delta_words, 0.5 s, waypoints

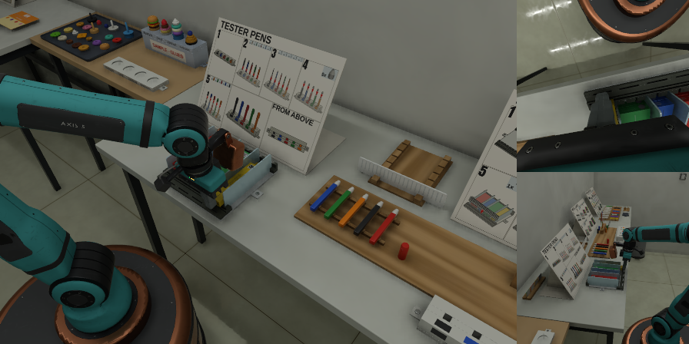R -148 696 648, 7 99 8, -76 0 65, 0. Base. Camera 734, -4 68 73, 100 5 0

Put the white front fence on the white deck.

R right 16 away 18 tipaway 0 open 1 B500500500
